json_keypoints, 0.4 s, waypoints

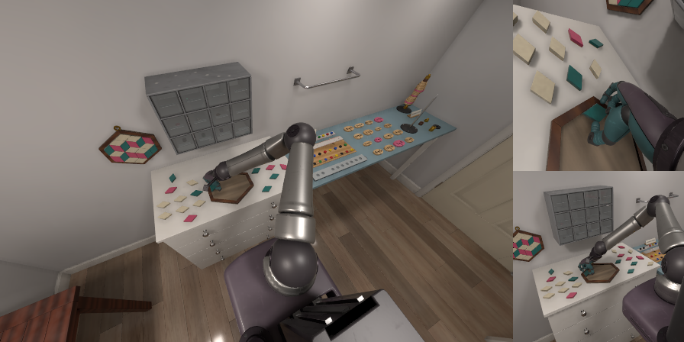R 584 119 14, 0 0 -100, 87 50 0, 25, tips 16 19 107, 16 74 108, 6 43 69, -10 41 60, -22 40 55. Base. Camera 12 122 795, 57 -26 -78, -42 -91 0
{"arm": {"points": [584.2, 119.0, 133.8, 564.5, 107.4, 13.9, 603.6, 129.8, 13.8], "thumb": [15.9, 18.7, 107.0], "index": [16.3, 74.0, 108.3], "middle": [6.3, 43.4, 68.9], "ring": [-9.8, 41.2, 60.4], "little": [-22.0, 40.2, 55.5]}, "base": [0.0, 0.0, 0.000]}

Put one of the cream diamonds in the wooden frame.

{"arm": {"points": [584.4, 120.7, 143.6, 563.8, 108.8, 23.6, 604.5, 131.9, 23.5], "thumb": [15.9, 18.2, 106.0], "index": [16.3, 76.4, 107.1], "middle": [6.3, 43.4, 74.0], "ring": [-9.7, 39.8, 64.1], "little": [-21.3, 39.3, 59.4]}, "base": [0.0, 0.1, 0.000]}
